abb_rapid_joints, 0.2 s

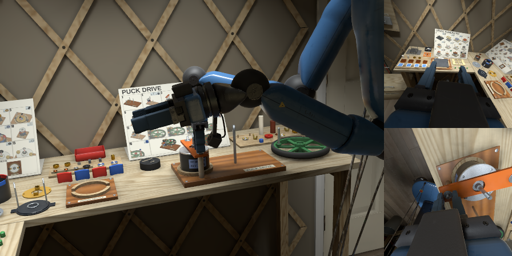R joints -14 20 86 0 -107 -15, 541 -103 123, -1 0 -100, 48 -88 0, 23. L joints 25 -17 137 0 -42 0, 482 402 344, 89 41 -20, 42 -91 0, 56. Torso joints 796. Base. Camera 118 1093 531, 34 -91 -26, -94 -33 -7
T_ROB_R: MoveAbsJ [-13.7,20.4,86.0,0.0,-106.8,-15.1], vmax, fine, tool0;
T_ROB_R: g_MoveTo 22.7;
T_ROB_L: MoveAbsJ [25.0,-16.7,136.9,0.0,-41.7,-0.2], vmax, fine, tool0;
T_ROB_L: g_MoveTo 56.0;
Set_torso [795.6];
Set_base [0.0,0.0,0.0];

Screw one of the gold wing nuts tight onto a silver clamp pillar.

T_ROB_R: MoveAbsJ [-12.7,20.3,90.1,0.3,-110.4,-14.5], vmax, fine, tool0;
T_ROB_L: MoveAbsJ [24.9,-16.8,136.9,0.0,-41.7,-0.2], vmax, fine, tool0;
Set_base [-0.1,0.0,0.0];
